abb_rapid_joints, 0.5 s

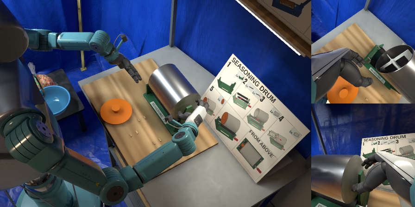R joints 33 25 -12 75 79 -44 -1, 622 -198 155, 19 78 -60, 97 -4 26, 70, tips 15 5 124, 21 89 126, 4 89 125. L joints 42 27 -47 104 41 -74 135, 522 46 141, 23 -86 -45, -39 -51 77, 50, tips 15 -15 124, 21 -79 125, 4 -79 125. Torso joints 347. Base. Camera 101 -798 1234, 31 51 -80, 86 -50 1
T_ROB_R: MoveAbsJ [33.2,24.9,-12.0,74.9,78.9,-44.4,-0.9], vmax, fine, tool0;
T_ROB_R: g_MoveTo 69.6;
T_ROB_R: Set_thumb [15.2,4.5,124.2];
T_ROB_R: Set_index [21.2,89.0,125.6];
T_ROB_R: Set_middle [3.9,89.3,125.0];
T_ROB_L: MoveAbsJ [42.1,26.9,-46.6,103.9,40.9,-74.0,135.2], vmax, fine, tool0;
T_ROB_L: g_MoveTo 49.8;
T_ROB_L: Set_thumb [15.1,-14.5,124.2];
T_ROB_L: Set_index [21.5,-79.2,125.1];
T_ROB_L: Set_middle [4.0,-79.5,125.3];
Set_torso [347.4];
Set_base [0.0,0.0,0.0];

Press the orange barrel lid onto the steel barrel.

T_ROB_R: MoveAbsJ [33.2,24.9,-12.0,74.7,78.9,-44.3,-1.1], vmax, fine, tool0;
T_ROB_R: g_MoveTo 69.8;
T_ROB_R: Set_thumb [15.3,3.9,124.1];
T_ROB_R: Set_index [21.2,88.8,125.4];
T_ROB_R: Set_middle [4.0,89.7,125.0];
T_ROB_L: MoveAbsJ [40.2,29.5,-58.4,117.0,21.8,-79.8,134.7], vmax, fine, tool0;
T_ROB_L: g_MoveTo 50.2;
T_ROB_L: Set_thumb [15.2,-14.6,124.3];
T_ROB_L: Set_index [21.4,-79.4,125.1];
T_ROB_L: Set_middle [4.0,-79.4,125.3];
Set_base [-0.1,-0.1,0.0];
